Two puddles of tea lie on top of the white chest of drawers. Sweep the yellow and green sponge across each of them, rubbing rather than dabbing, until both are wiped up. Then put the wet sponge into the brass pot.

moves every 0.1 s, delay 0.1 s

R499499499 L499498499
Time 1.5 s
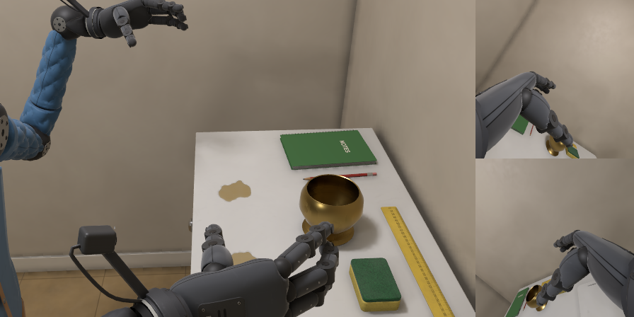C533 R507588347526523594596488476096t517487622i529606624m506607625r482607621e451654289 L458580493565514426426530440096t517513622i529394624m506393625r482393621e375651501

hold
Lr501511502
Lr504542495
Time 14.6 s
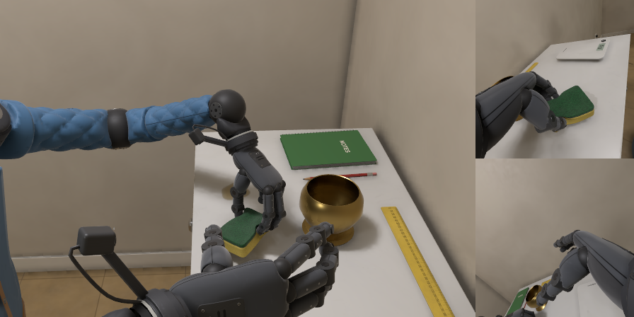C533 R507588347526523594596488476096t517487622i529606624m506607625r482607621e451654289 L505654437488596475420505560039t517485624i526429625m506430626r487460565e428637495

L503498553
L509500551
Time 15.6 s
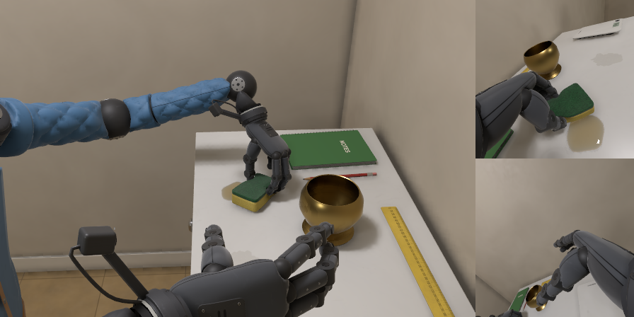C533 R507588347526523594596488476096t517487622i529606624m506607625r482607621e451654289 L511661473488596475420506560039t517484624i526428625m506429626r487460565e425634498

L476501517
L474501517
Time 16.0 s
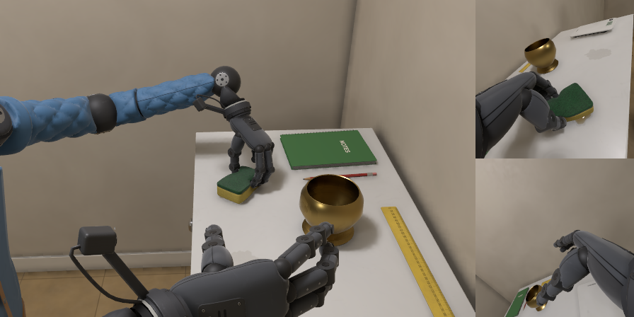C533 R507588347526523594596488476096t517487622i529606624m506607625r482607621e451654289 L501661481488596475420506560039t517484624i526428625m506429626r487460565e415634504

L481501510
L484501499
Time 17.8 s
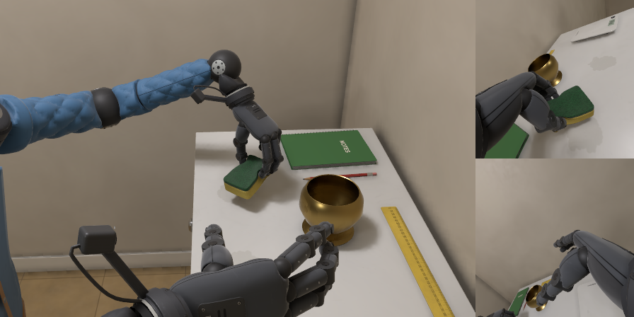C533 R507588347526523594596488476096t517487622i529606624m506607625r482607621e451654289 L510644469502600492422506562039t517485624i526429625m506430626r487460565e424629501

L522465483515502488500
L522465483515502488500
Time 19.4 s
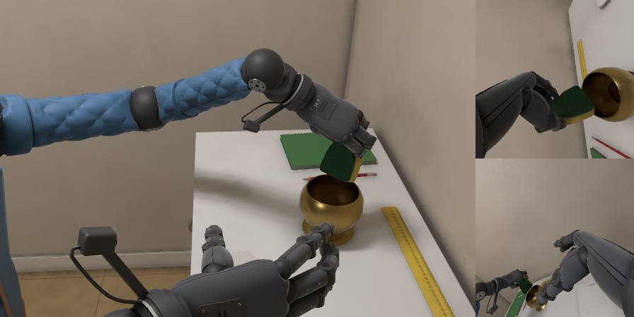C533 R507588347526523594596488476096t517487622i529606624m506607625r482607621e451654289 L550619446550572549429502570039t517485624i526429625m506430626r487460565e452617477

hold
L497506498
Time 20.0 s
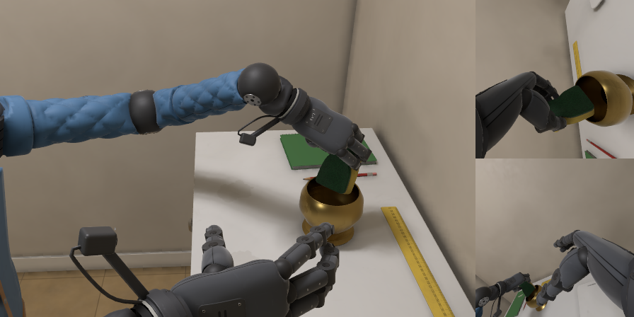C533 R507588347526523594596488476096t517487622i529606624m506607625r482607621e452654289 L548628444550572549429502570039t517485624i526429625m506430626r487460565e450622479

L494519494
L495514495
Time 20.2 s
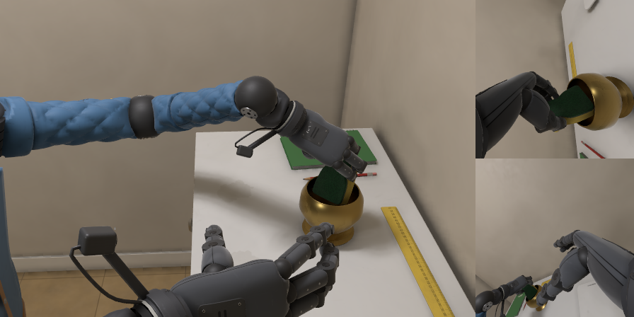C533 R507588347526523594596488476096t517487622i529606624m506607625r482607621e452654289 L547632443550572548429503570039t517485624i526429625m506430626r487460565e449624480

L496510497
L498504498
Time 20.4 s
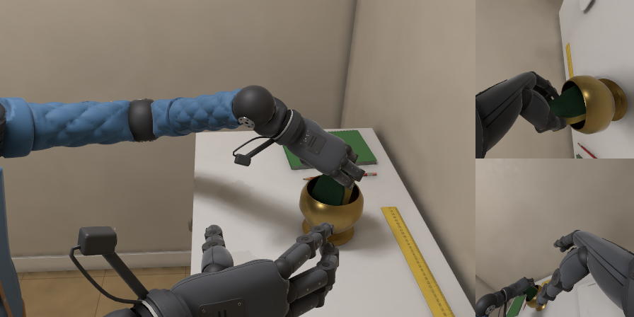C533 R507588347526523594596488476096t517487622i529606624m506607625r482607621e452654289 L546635442550572548429503570039t517485624i526429625m506430626r487460565e448626480

hold
hold
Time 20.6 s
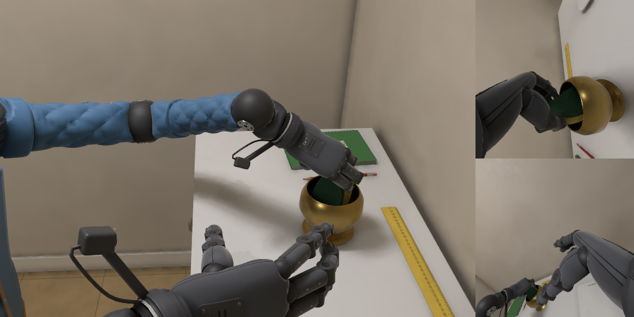C533 R507588347526523594596488476096t517487622i529606624m506607625r482607621e452654289 L546635442550572548429503570039t517485624i526429625m506430626r487460565e448626480

hold
Lt500495500i500501500m500501499
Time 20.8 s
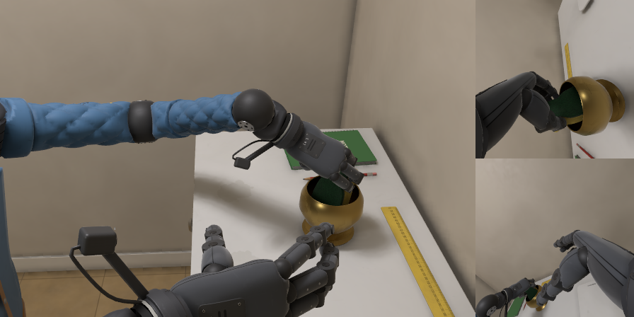C533 R507588347526523594596488476096t517487622i529606624m506607625r482607621e452654289 L546635442550572548429503570039t517485624i526429625m506430626r487460565e448626480

Lt500503500i501491501m500491500r500500501
Lt500512500i502481501m500481500
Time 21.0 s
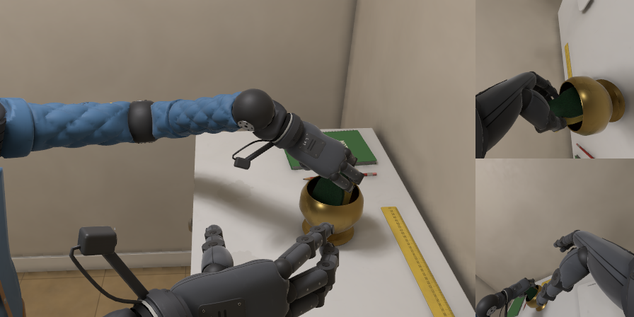C533 R507588347526523594596488476096t517487622i529606624m506607625r482607621e452654289 L546635442550572548429503570045t516487624i526425625m506426626r487460566e448626480

Lt500514499i502481499m500480499r500500501
Lt500512499i501486498m500484498
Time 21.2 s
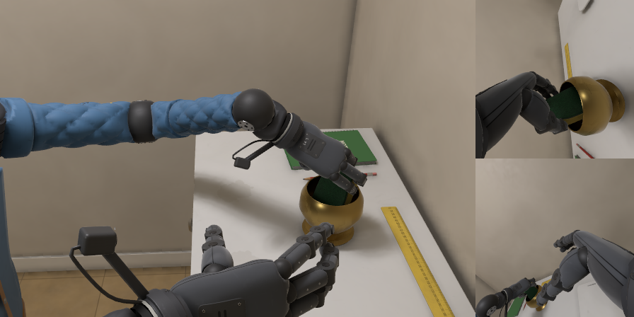C533 R507588347526523594596488476096t517487622i529606624m506607625r482607621e452654289 L546635442550572548429503570067t516495624i527411626m506412626r487460566e448626480

Lt500506500i501494499m500493499
Li500499500m500499500
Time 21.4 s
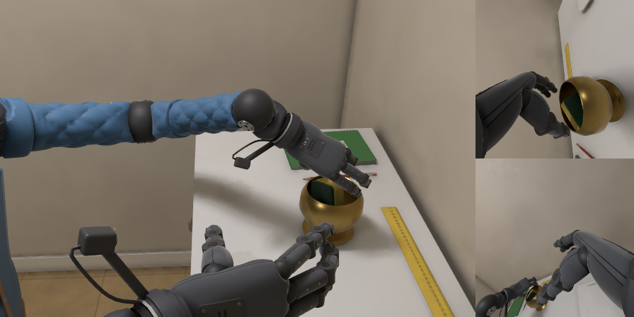C533 R507588347526523594596488476096t517487622i529606624m506607625r482607621e452654289 L546635442550572548429503570079t516501624i528406625m506405625r487460566e448626480

Lt500499500
L498493500499500500500
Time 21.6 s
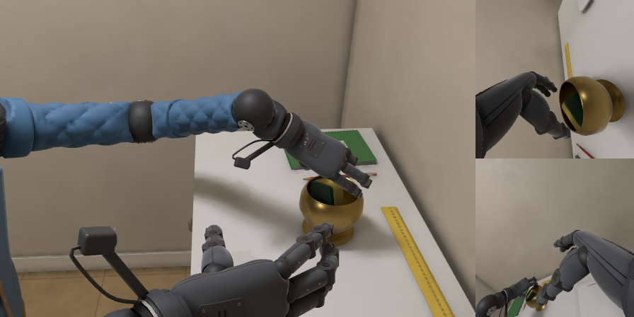C533 R507588347526523594596488476096t517487622i529606624m506607625r482607621e452654289 L546635442550572548429503570080t516502624i528406625m506405625r487460566e448626480

L499482500498500502500
L498470501495500504500
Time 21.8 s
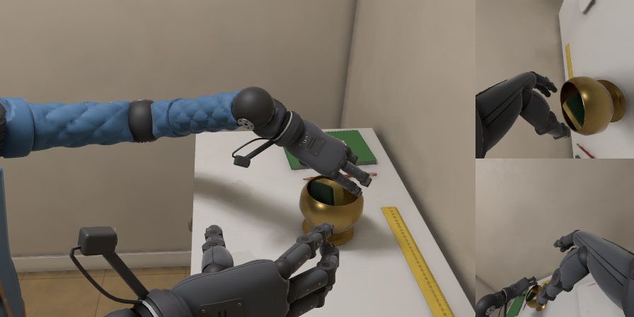C533 R507588347526523594596488476096t517487622i529606624m506607625r482607621e452654289 L546634442550573548429503570078t516500624i528406625m506406625r487460566e448626480

L495462500492500507500
L491463501490500510500
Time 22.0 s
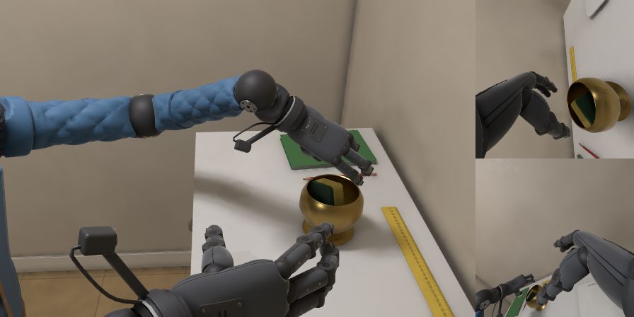C533 R507588347526523594596488476096t517487622i529606624m506607625r482607621e452654289 L545625442545578543428503570078t516500624i528406625m506406625r487460566e451620478

L487469501488500511500
L485476501487500511500
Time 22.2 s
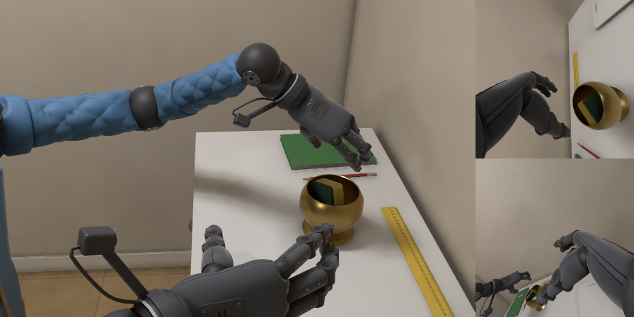C533 R507588347526523594596488476096t517487622i529606624m506607625r482607621e452654289 L543619442540583538428503570078t516500624i528406625m506406625r487460566e451617478

L485479500487500511500
L486480500488500510500
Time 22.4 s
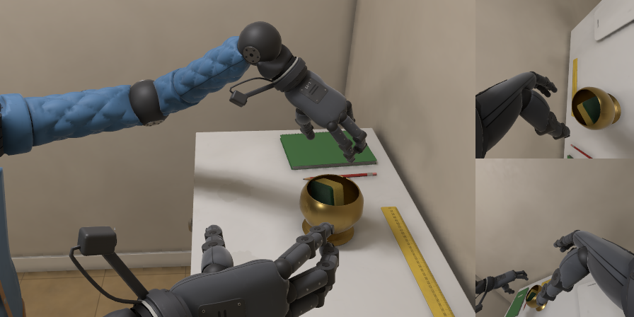C533 R507588347526523594596488476096t517487622i529606624m506607625r482607621e452654289 L539614442531591527428504569078t516500624i528406625m506406625r487460566e453613477

L487482500489500509500
L489485500491500508500
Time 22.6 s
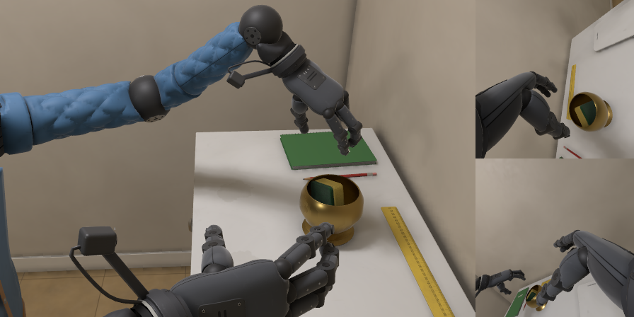C533 R507588347526523594596488476096t517487622i529606624m506607625r482607621e452654289 L536611442524595519428505569078t516500624i528406625m506406625r487460566e453610477

L491488500493500506500
L494492500496500504500
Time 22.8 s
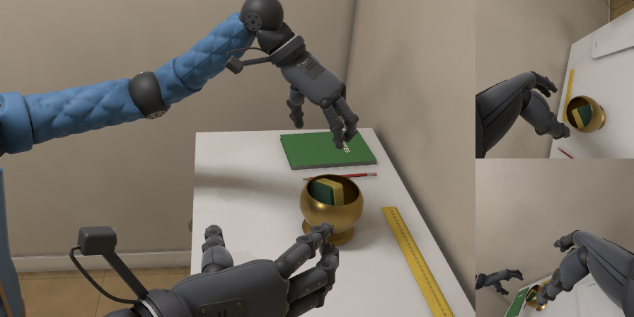C533 R507588347526523594596488476096t517487622i529606624m506607625r482607621e452654289 L534608442520597514428505569078t516500624i528406625m506406625r487460566e453609476

L497496500
L498498500
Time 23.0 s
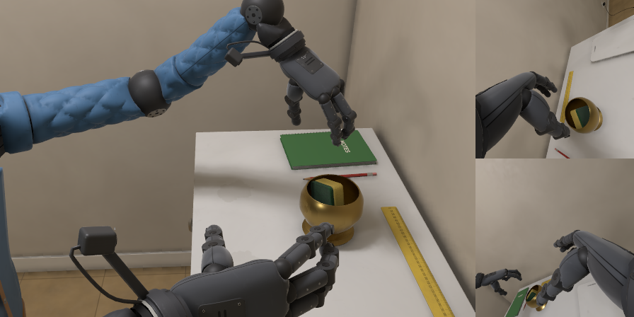C533 R507588347526523594596488476096t517487622i529606624m506607625r482607621e452654289 L534608442518598512428505569078t516500624i528406625m506406625r487460566e453608476

hold
hold
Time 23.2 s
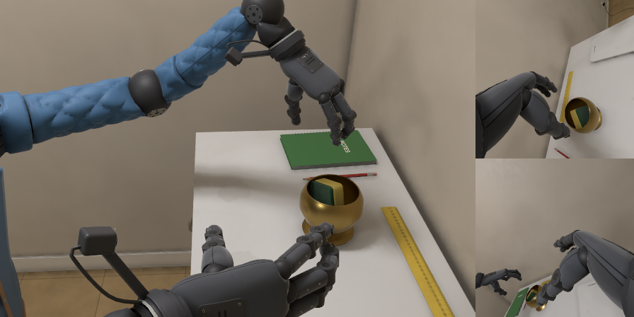C533 R507588347526523594596488476096t517487622i529606624m506607625r482607621e452654289 L534608442518598512428505569078t516500624i528406625m506406625r487460566e453608476

hold
hold
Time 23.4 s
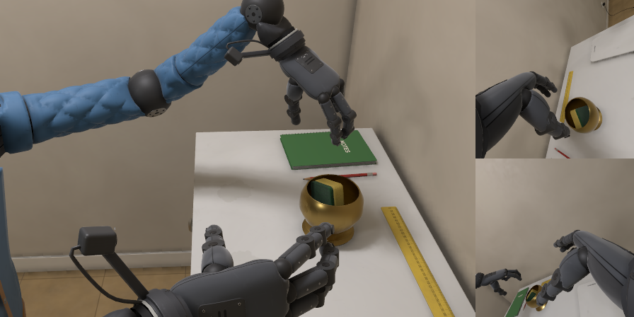C533 R507588347526523594596488476096t517487622i529606624m506607625r482607621e452654289 L534607442518598513428505569078t516500624i528406625m506406625r487460566e453608476

hold
hold
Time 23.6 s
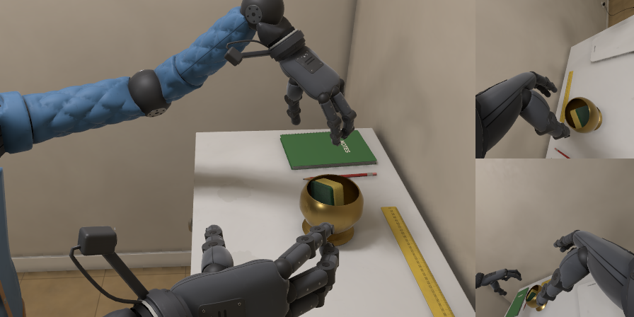C533 R507588347526523594596488476096t517487622i529606624m506607625r482607621e452654289 L534608442518598513428505569078t516500624i528406625m506406625r487460566e453608476

hold
hold
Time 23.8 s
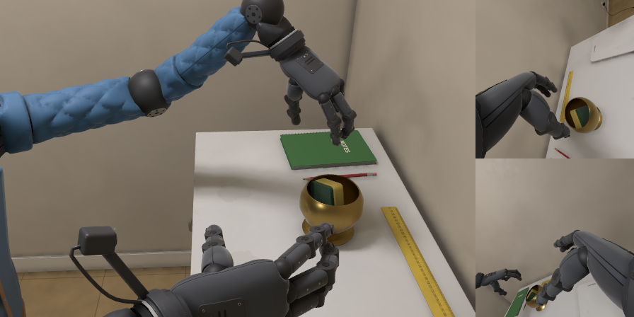C533 R507588347526523594596488476096t517487622i529606624m506607625r482607621e452654289 L534608442518598513428505569078t516500624i528406625m506406625r487460566e453608476

hold
hold
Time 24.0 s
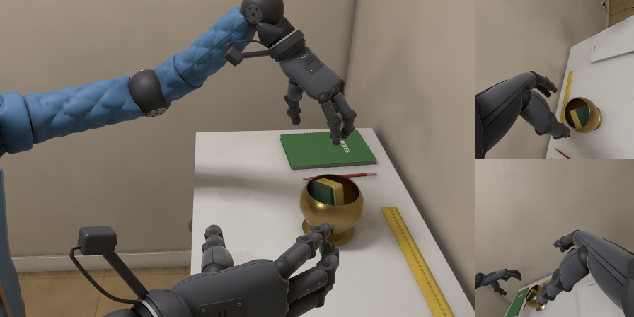C533 R507588347526523594596488476096t517487622i529606624m506607625r482607621e452654289 L534608442518598513428504569078t516500624i528406625m506406625r487460566e453608476

hold
hold
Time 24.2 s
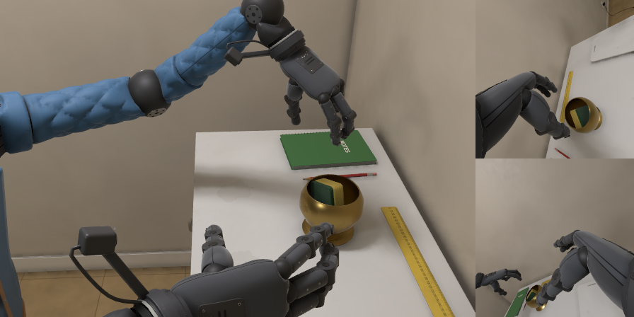C533 R507588347526523594596488476096t517487622i529606624m506607625r482607621e452654289 L534608442518598513428504569078t516500624i528406625m506406625r487460566e453608476

hold
hold
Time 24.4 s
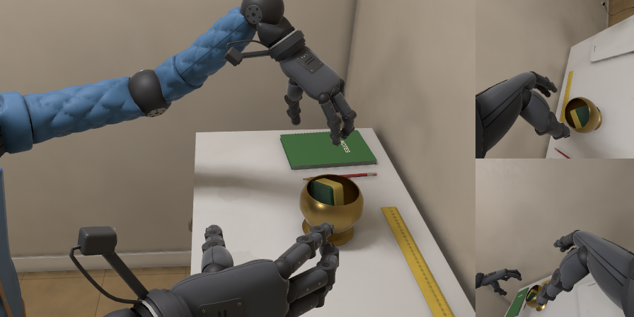C533 R507588347526523594596488476096t517487622i529606624m506607625r482607621e452654289 L534608442518598513428504569078t516500624i528406625m506406625r487460566e453608476

done
